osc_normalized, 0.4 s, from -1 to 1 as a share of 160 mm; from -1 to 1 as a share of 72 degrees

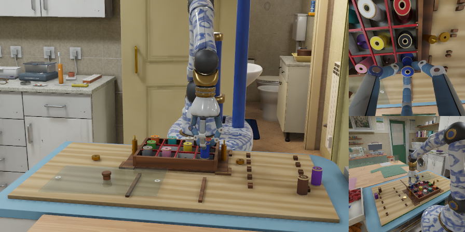R 443 54 92, 1 1 -100, 55 83 1, 21, tips 0 -18 146, 18 9 146, -16 9 145. Base. Camera 1688 158 501, -96 -15 -25, -16 99 1

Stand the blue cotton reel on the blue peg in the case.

[-0.003, -0.001, -0.134, 0.000, 0.000, 0.000, 0.91, 0.000, 0.000, 0.000, 0.000, 0.000, 0.000, 0.000, 0.000, 0.000, 0.000, 0.000, 0.000]
